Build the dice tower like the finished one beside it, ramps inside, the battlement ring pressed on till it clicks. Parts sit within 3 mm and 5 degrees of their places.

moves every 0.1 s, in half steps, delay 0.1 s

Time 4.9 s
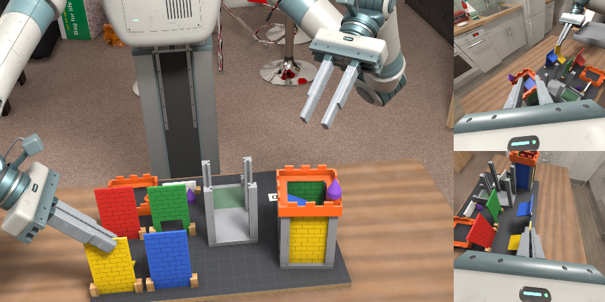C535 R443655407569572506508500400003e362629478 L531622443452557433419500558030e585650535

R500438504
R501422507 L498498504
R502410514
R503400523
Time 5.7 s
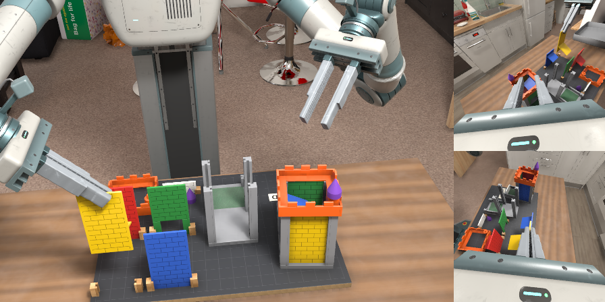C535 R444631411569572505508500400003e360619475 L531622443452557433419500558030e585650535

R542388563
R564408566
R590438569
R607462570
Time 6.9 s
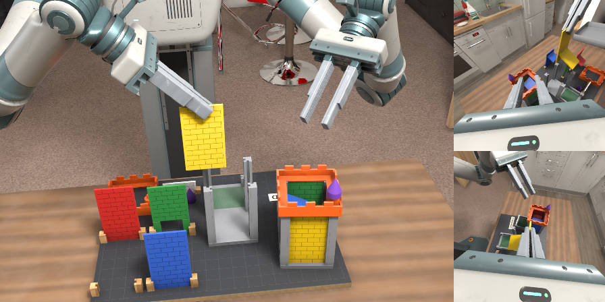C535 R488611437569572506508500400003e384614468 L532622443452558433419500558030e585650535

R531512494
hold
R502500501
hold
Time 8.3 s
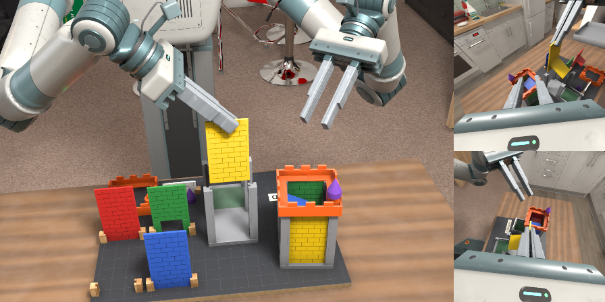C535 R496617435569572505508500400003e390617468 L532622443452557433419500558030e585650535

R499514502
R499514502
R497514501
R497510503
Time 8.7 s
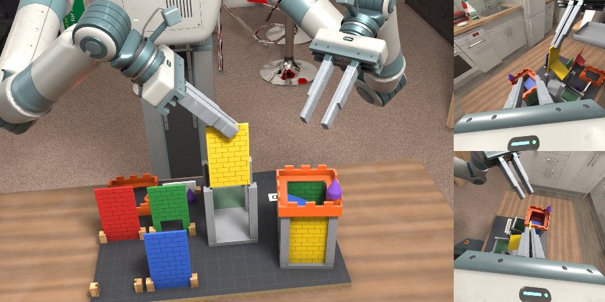C535 R496620435569572505508500400003e389618469 L532622443452557433419500558030e585650535

R497506503
hold
hold
hold
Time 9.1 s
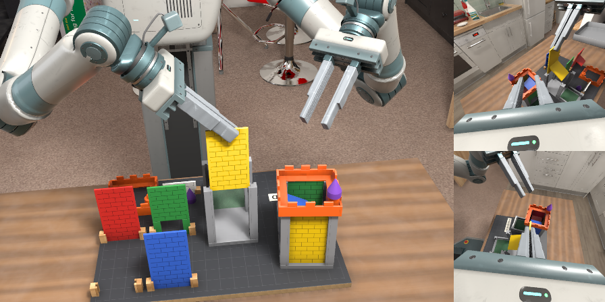C535 R496622435569572505508500400003e389619469 L532622443452557433419500558030e585650535

R498516504
R498536504
R498564504e498546519
R497582501e497556525
R497596501
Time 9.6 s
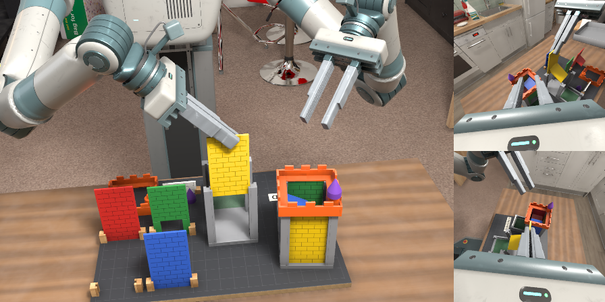C535 R496628435569572505508500400003e388625471 L532622443452557433419500558030e585650535

R497598501
R497596503
R497588503
R497572503
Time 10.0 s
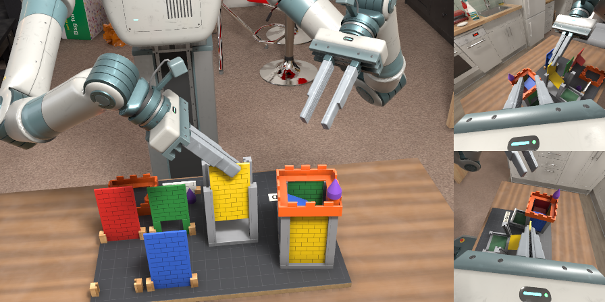C535 R496644435569572506508500400003e387634476 L532622443452557433419500558030e585650535

R499550502
R499528502
R499512502500500500517
hold
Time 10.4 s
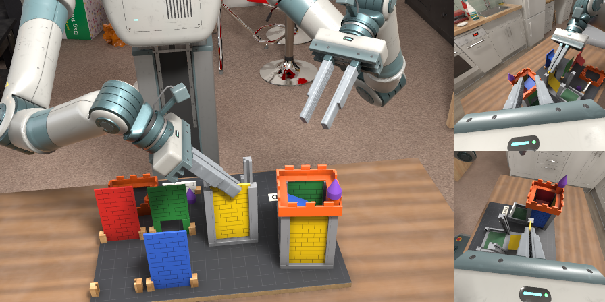C535 R496652435569572506508500400003e386637478 L531622443452557433419500558030e585650535

hold
hold
hold
hold
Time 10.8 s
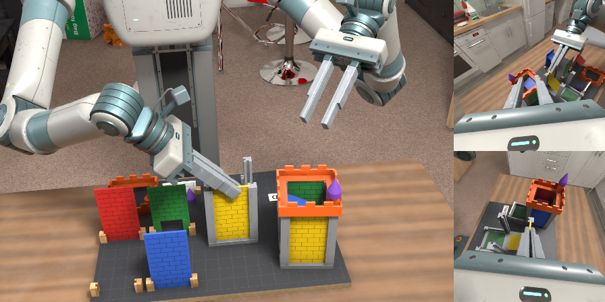C535 R496653435569572506508500400011e386637478 L532622443452557433419500558030e585650535

hold
hold
R497480503 L481500503501504498500e489504486
R495462502 L462506502502510496500
R487436499 L432512500502518495500
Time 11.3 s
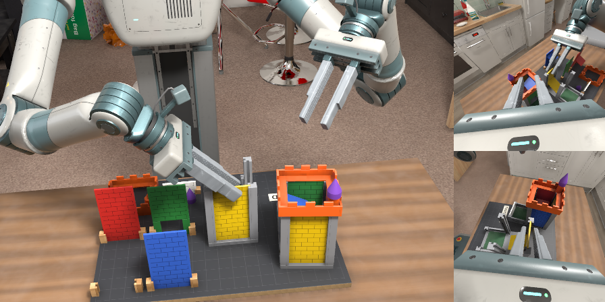C535 R496651435569572506508500400020e386636477 L530623443452558435420500560030e584651534

R475422493499502497500 L408518500503524493500
R445420482500502496500e471470487 L386524499507530490500
R415430470500502491500 L371526499508534488500
R392438462500502489500 L364528500508536488500e435496420
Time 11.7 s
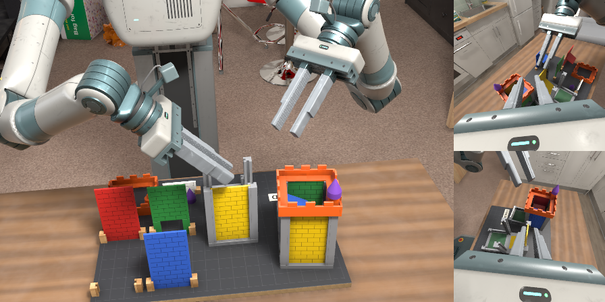C535 R492641433570571505507500400020e384632475 L516626443446562442428502569030e580651528

R381444457500502489503 L361528501506536487500e426498421
R379444456500502489500 L361530501506538487500e421496423
R379444456500500489506 L364528500506538487500e418492424
R379444456500500489500 L364530500508538488500e415488426
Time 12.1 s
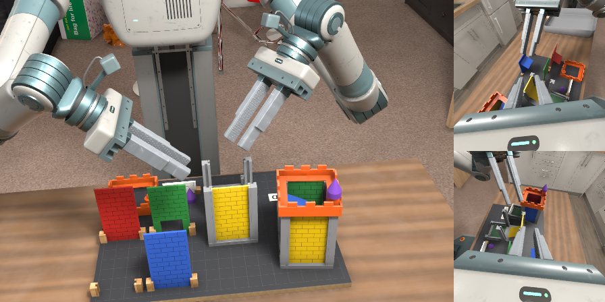C535 R473631426574567504506500400027e373629475 L494631442440568457444503583030e570650515

R377446456500502489503 L366528501508536488500e411486429
R379446456500502489500 L366530501506536487500e408484432
R379446456500502489500 L366528501506536487500e405480433
R387448460500502491500 L366528501506536487500e402478436
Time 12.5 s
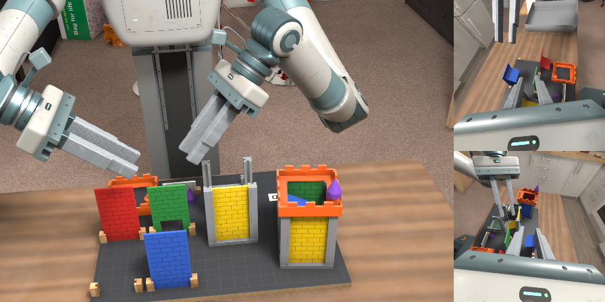C535 R453623418579562504505500400030e362625477 L472636441438574473463503593030e556648503

R400452464500502491500 L370528501506536487500e403472439
R420462473 L378526502506534487500e425458442
R443470481500502496500 L392524502505530489500e438452448
R467482490 L416518502503524493500
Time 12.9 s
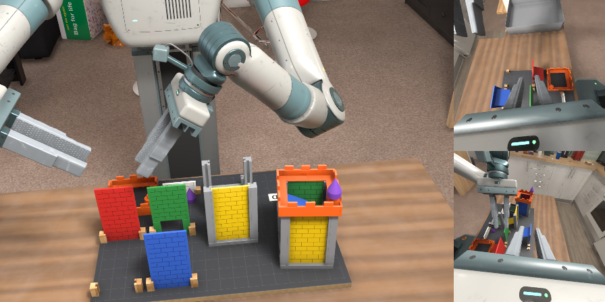C535 R437616412581558503504500400030e354620477 L451641440440579488482501598030e541644493

L440512501502518495500
L466506502
R501498503500500500500
hold
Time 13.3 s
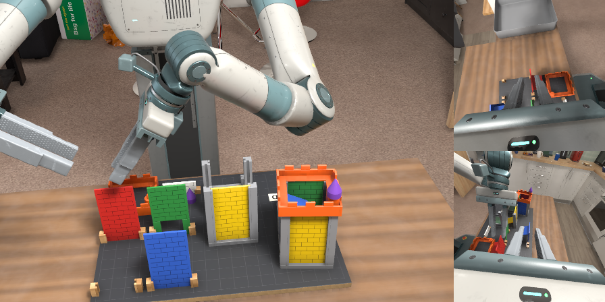C535 R434614410582557503504500400030e353618477 L441643440442581496492500600030e534638487

hold
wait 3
R504498502 L505498502
R505498502
hold
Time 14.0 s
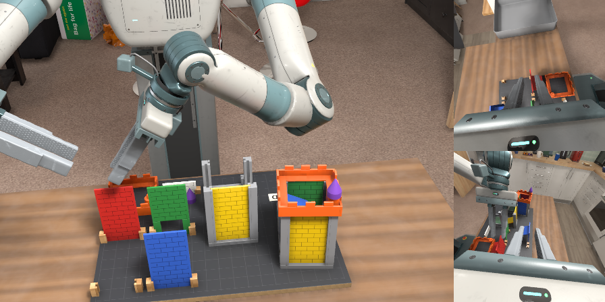C535 R434614410582557503504500400030e353618477 L440643440442581495492500600030e533638487

hold
hold
hold
L496512500
L491528500
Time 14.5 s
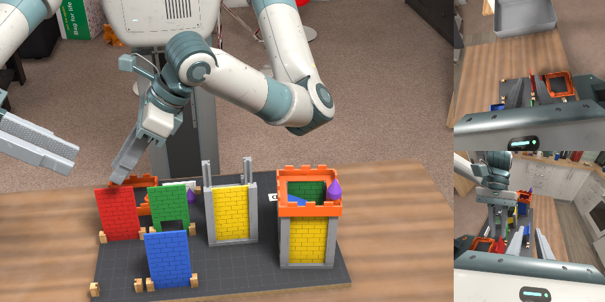C535 R435614410582557503504500400030e353618477 L441643440442581495492500600030e534638487

L484544502
L481550503
L481550503
L485542500
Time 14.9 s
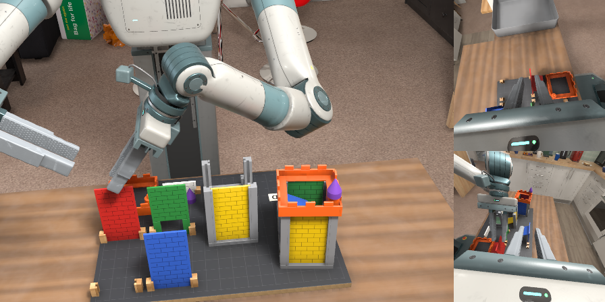C535 R435614410582557503504500400030e353618477 L439649440442581496492500600030e533641489

L491530500
hold
hold
L501498503500500500470
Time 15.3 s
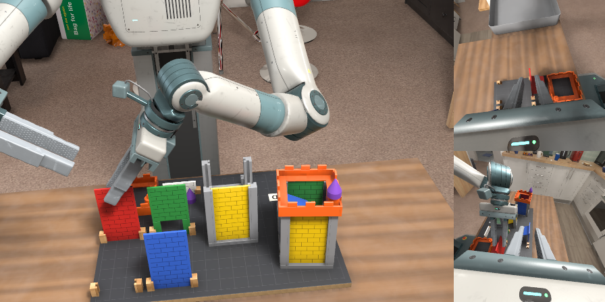C535 R435614410582557503504500400030e353618477 L436655440442581496492500600030e532643490

hold
hold
hold
hold
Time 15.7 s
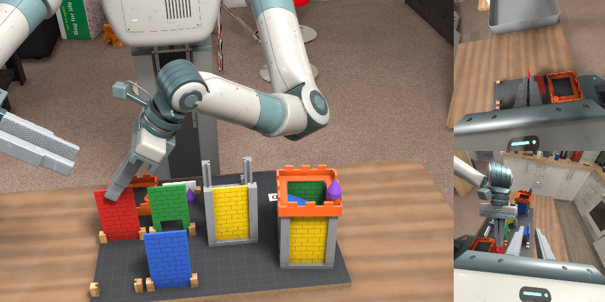C535 R435614410582557503504500400030e353618477 L436655440442581496492500600003e532643490

hold
L501480503
L502460501e491484487
L502434501e488472479
L502420501
L502412501500488500500
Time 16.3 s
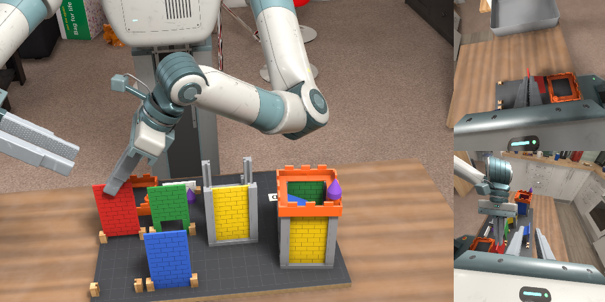C535 R435614410582557503504500400030e353618477 L436651440442581496492500600003e531641489

L501408498500476500500
L502404496499462502500
L504398495499456502500e506438468
L507396494499452502500e516424464
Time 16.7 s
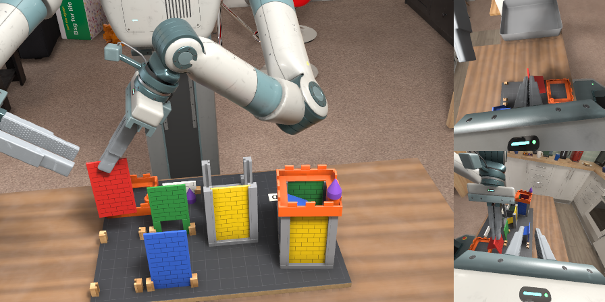C535 R435614410582557503504500400030e353618477 L436636439443581490482500598003e530635484

L513400495500450500500e526408461
L523410497500450500500e530412467
L536422499500450500500e542414475
L552438502500450500500e551424484
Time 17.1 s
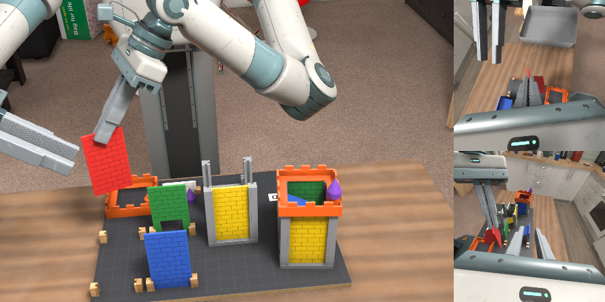C535 R435614410582557503504500400030e353618477 L438621438448581474456500590003e533621479

L566452504501450503500e567424493
L585468506502450501500e582428502
L598480507502450501500e592436511
L608490509500450500500e593438518
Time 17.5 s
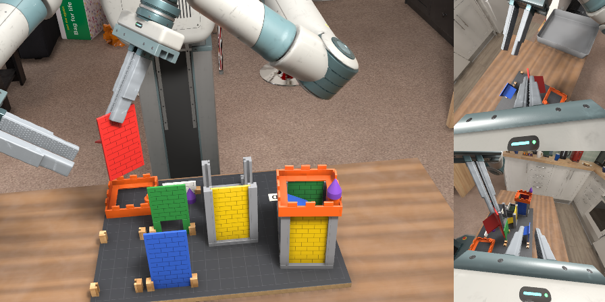C535 R435614410582557503504500400030e353618477 L447612438457581460432500573003e543609477

L611496511500450500500e590446523
L613498512500450500500e591442528
L613500512502448501500e589434531
L615500512503448499500e582434533
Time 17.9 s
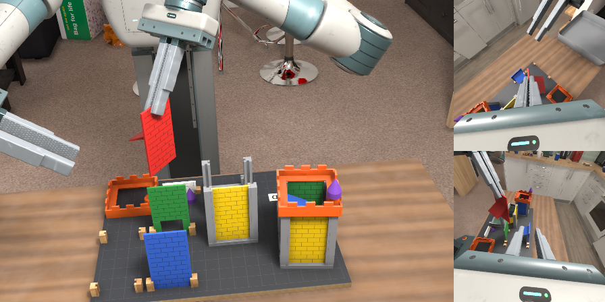C535 R435614410582557503504500400030e353618477 L465611440470581450414500551003e558599480

L614502514501448498500e577436535
L614504514501450498500e573446537
L612508515500450500500e570448540
L606510513500454500500e561452536
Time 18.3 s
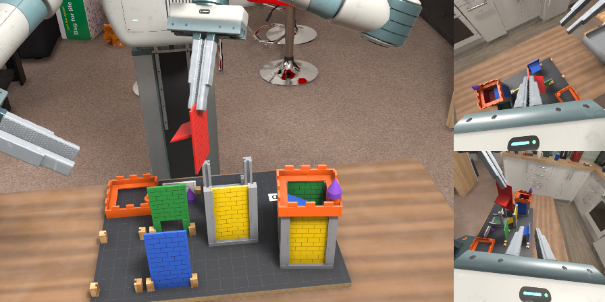C535 R435614410582557503504500400030e353618477 L483612442485581443403500525003e571589486

Re505496498 L597510513500456500500e552454536
L578508511501466498500e539458531
L557506510503474499500e528472521
L532502506e512480512
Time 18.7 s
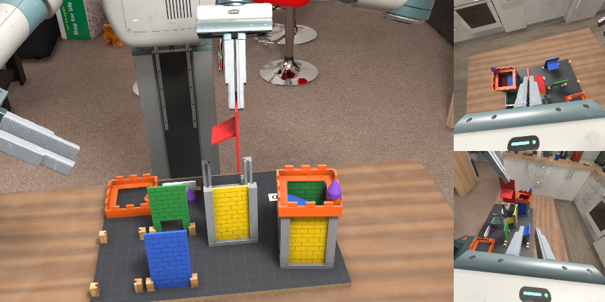C535 R435614410582557503504500400030e353618477 L499613443500581441400500500003e580581493

R499496502 L514498504500492500500
hold
hold
L501498503
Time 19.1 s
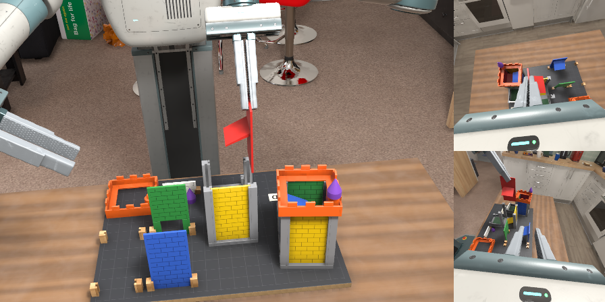C535 R435614410582557503504500400030e353618477 L503614444504581442400500493003e582578494

hold
L500500504
L498504505
L498508505
L496510505
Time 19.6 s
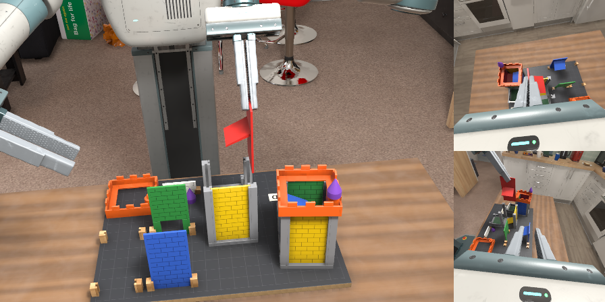C535 R435614410582557503504500400030e353618477 L503614444504581442400500493003e583578494

L498512504
L498512504
L501514503
L501514503
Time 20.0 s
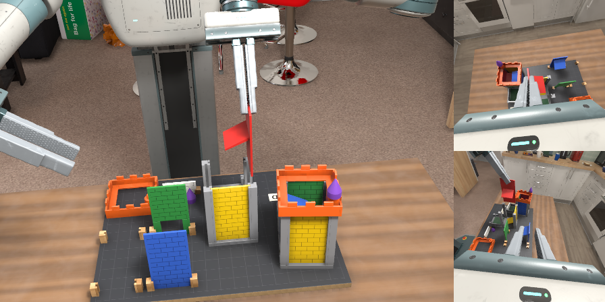C535 R435614410582557503504500400030e353618477 L503617444504581442400500493003e582580494

L501514503
L499512502
L499512502
L499512502
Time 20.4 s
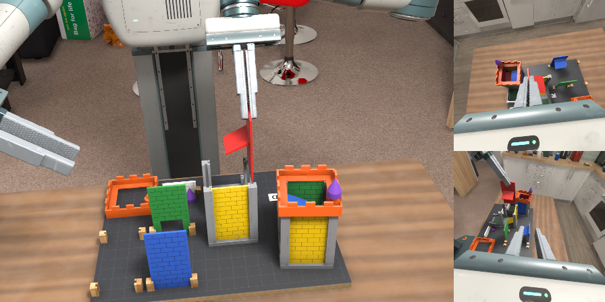C535 R435614410582557503504500400030e353618477 L503620444504581442400500493003e583582494

L499514502
hold
hold
hold
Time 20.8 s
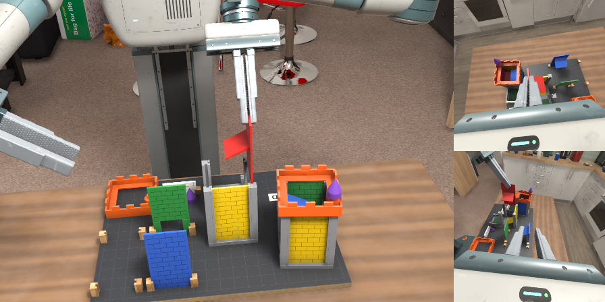C535 R435614410582557503504500400030e353618477 L503622444504581442400500493003e583583494

L500498504
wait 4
L499498502
hold
hold
L498516504
L498536504
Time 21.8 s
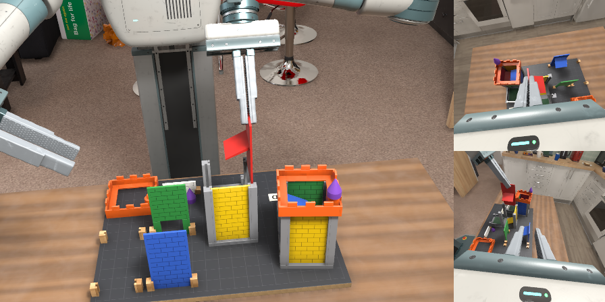C535 R435614410582557503504500400030e353618477 L503622444504581442400500493003e583583494

L498564504
L501584503
L501596503e502558510
L501600503e501558512
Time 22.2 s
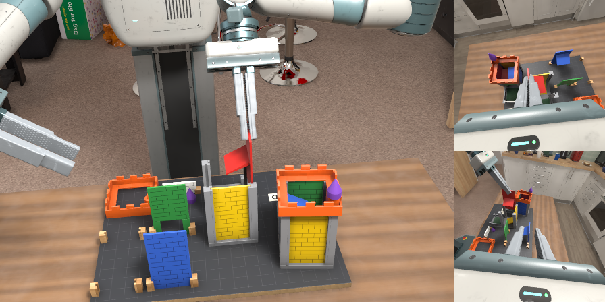C535 R435614410582557503504500400030e353618477 L503632444504581442400500493003e583589495

L498594504500500500500
L498588504
L498570504
L500552504
